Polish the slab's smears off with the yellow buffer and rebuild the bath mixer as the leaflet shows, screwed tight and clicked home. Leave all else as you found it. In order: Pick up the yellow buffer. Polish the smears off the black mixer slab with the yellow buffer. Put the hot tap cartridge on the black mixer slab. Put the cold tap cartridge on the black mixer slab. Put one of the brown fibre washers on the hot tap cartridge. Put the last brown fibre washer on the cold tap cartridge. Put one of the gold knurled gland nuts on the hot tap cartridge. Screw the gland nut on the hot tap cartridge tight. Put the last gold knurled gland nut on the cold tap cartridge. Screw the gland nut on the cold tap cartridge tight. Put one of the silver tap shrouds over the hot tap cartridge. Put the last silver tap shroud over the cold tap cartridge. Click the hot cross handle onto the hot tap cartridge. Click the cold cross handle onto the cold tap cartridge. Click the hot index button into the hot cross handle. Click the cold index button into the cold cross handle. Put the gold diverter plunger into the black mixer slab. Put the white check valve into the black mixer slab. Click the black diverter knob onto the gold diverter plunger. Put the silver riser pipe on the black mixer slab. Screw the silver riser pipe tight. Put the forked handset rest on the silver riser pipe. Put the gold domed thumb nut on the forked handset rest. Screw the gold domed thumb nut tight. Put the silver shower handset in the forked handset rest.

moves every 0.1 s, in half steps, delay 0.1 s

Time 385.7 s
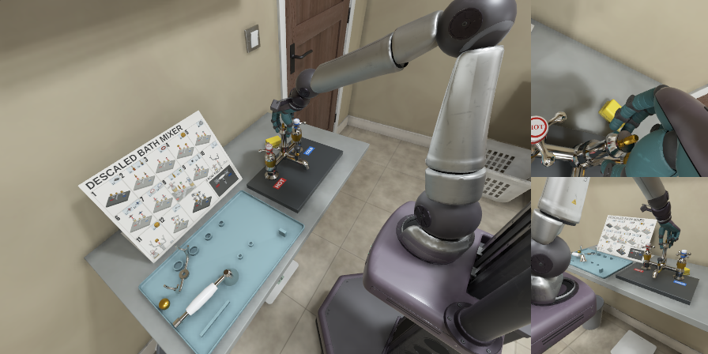C545 R502628434502600500435501576034t514523624i524571625m506571625r490540566l479539559e582534367

R503492502499378504500
R503490502499368504500
R505492504499364504500t501504500i500496500m500495500
R503494502498360503500
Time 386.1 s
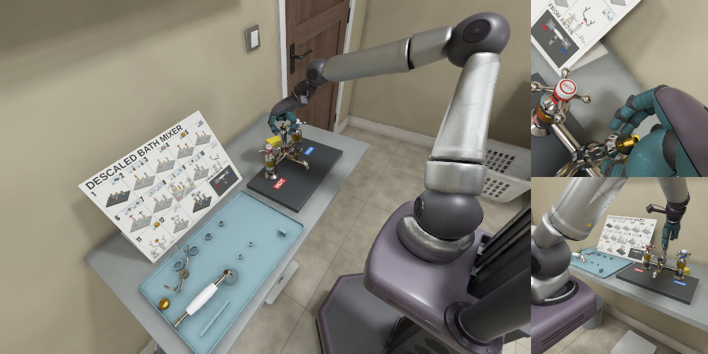C545 R502628435502600501402502518034t514523624i524571625m506571625r490540566l479539559e602551391

R502498501498376503500t500504500i500496500m500495500e459628595
R501500498496418502500t500503500i500496500m500495500
R502500497497460500500t500499500i500501500m501500500
Rt501509498i499496499m500497498r500500499l500500499
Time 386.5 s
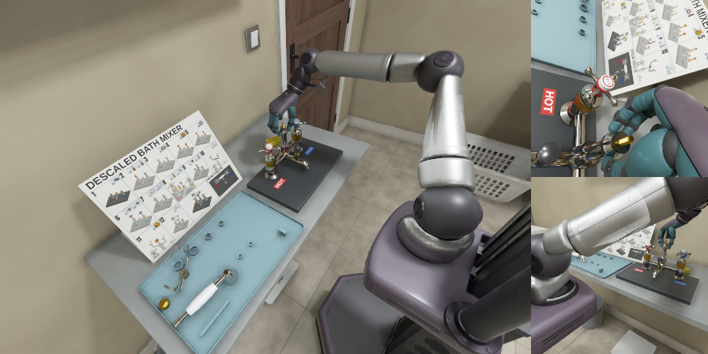C545 R502628436500600500414500449026t515526624i524567625m506566625r490540566l479539559e600573407

Rt502521494i498491497m500491496r500500497l500500498
Rt502527490i498487496m499487494l501500497
R500498497500502500500t502527490i498486496m500486494r500500497l501501497
R500498497500526500500t503527490i498485496m500485494r500500497
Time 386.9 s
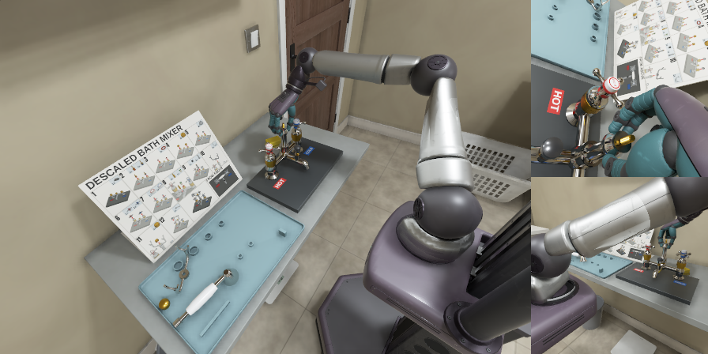C545 R502628436500600500417500445022t515529624i524566625m506566625r490540564l479539557e599574408

R500498497502556501500r500500497l501501498
R501498496502582501500t503528489r500500497l500500498
R501498496502592501500
R501498496500590500500r500501497l500500498e515410428
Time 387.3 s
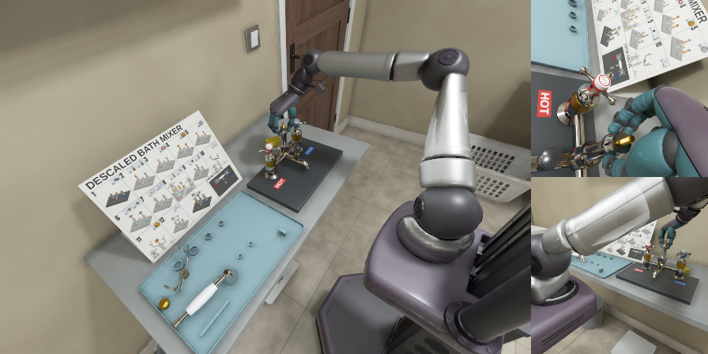C545 R502628435500600500405500467022t515529624i524565625m506565625r490540560l479540554e603568404

R501498498500582500500
R501498498500576500500
R500498497502572501500m499485494r499501499l500501499
R500498497502554501500
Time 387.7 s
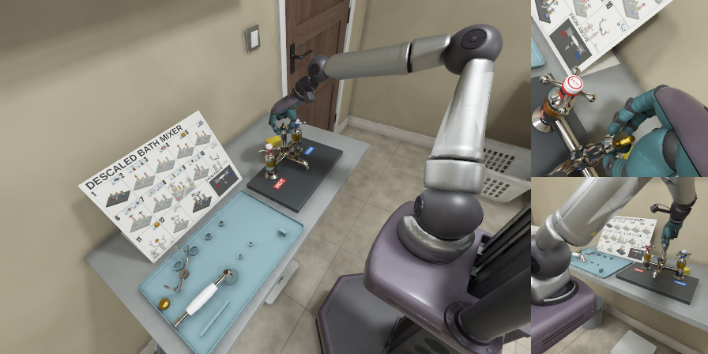C545 R502628435501600500401501517022t515529624i524565625m506566625r490541557l479540552e604553392

hold
R501498498r500501499l500501499
hold
hold
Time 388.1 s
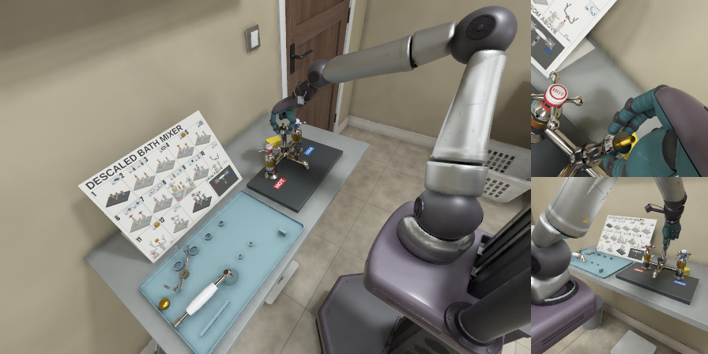C545 R502628435500600500408500539022t514529624i524565625m506565625r490542557l478541551e599545384

R501500498500526500500
R501500498500552500500
R501500496500572500500
R500500497500574500500
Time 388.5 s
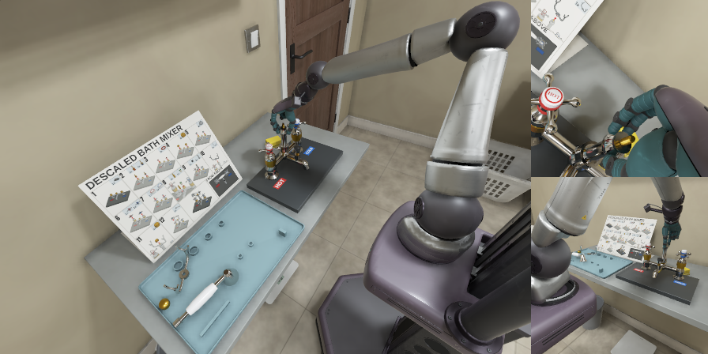C545 R502628435500600500413500550022t515529624i524565625m506565625r490542556l478542551e595541379

R501498498500554500500
R501498498502530501500
hold
hold
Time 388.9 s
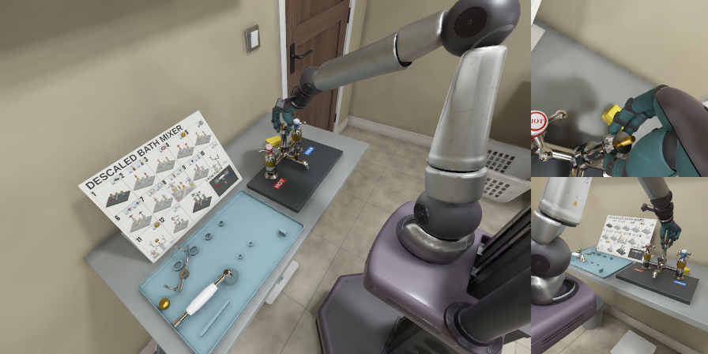C545 R502628435500600500435500576022t514529624i524565625m506565625r490542556l478542551e583534367

hold
hold
R501500498498526499500
R501500498498552499500e451492465
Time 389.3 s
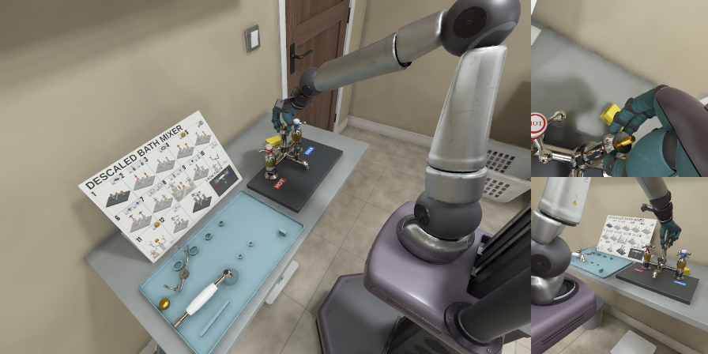C545 R502628435500600500436500577022t514529624i524565625m506565625r490542556l478542551e582534366

R500498497500572500500
R501498498502576501500
R501498498503556500500
Rt506528489
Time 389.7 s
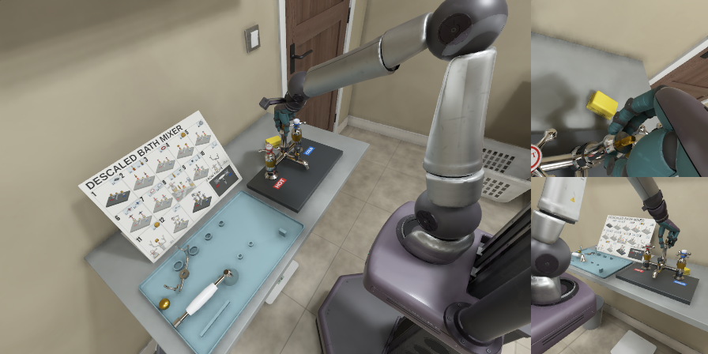C545 R502628435500600500470500595022t513529624i524565625m506566625r490542556l478542551e574533360

hold
Rt509528489
hold
hold
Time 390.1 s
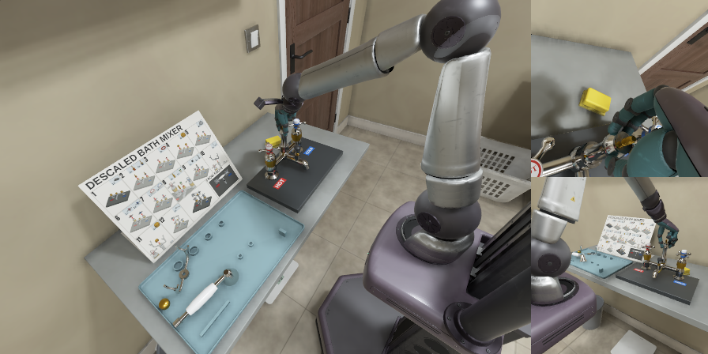C545 R501628435500600501477499597022t512529624i524565625m506566625r490542556l478542551e571533359

hold
hold
R504500498
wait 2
R504500498500528500500t509528489
R504500498499554502500
R503500500500574500500
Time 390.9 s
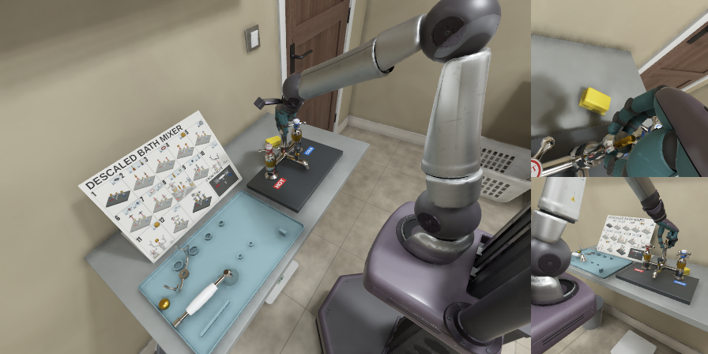C545 R502628435500600501480499598022t513529624i524565625m506566625r490542556l478542551e570533359

R503500500500576500500
R503498500500556500500
Rt512528489i497486495m499484493
R504498498
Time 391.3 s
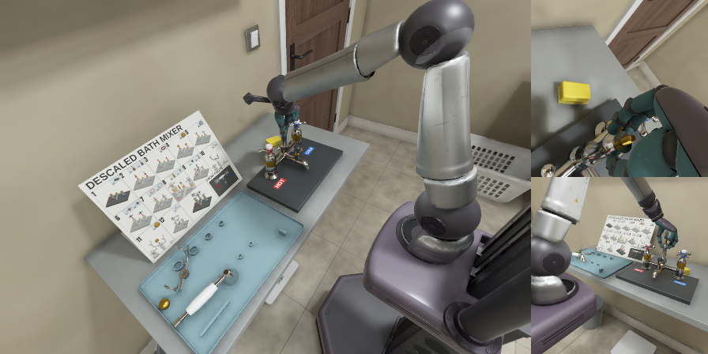C545 R502628435500600501519500598021t511530623i525565625m506566625r490542556l478542551e563535360

hold
hold
R503498500498512499500t514528489e494504511
R503498500498520499500
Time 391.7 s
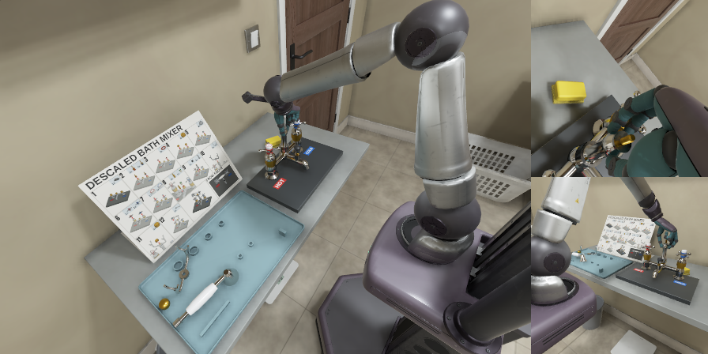C545 R502628435500600501524500597021t511530623i525565625m505565625r490542556l478542551e562535360

R503500500500526500500
R501498498500526500500
R501498498500520500500i496485494m501486494
hold
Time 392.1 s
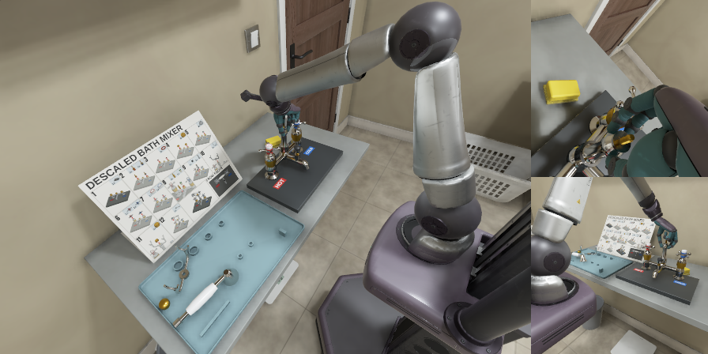C545 R502628435500600500535500594020t512530623i525565625m505564625r490542556l478542551e560536361

Rt516528488
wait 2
Rt508515496i498491498m499493497
Rt499500500i500499500m500499500
Rt500498500i500502500m500502500
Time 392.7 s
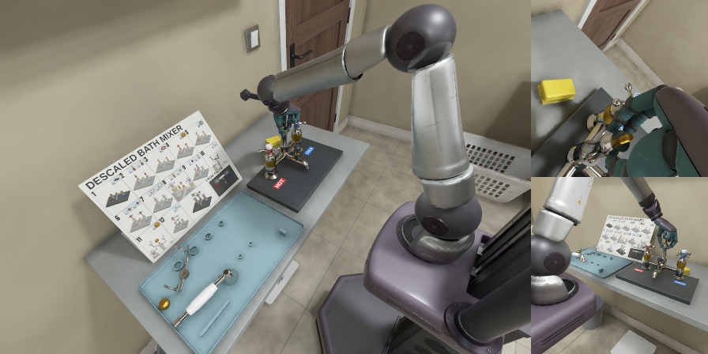C545 R502628435500600500539500592021t512529623i525566625m506564625r490542556l478542551e559537362

Rt501496500i500504500m500504500
Rt501496500i500504500m500504500
hold
Ri500499500
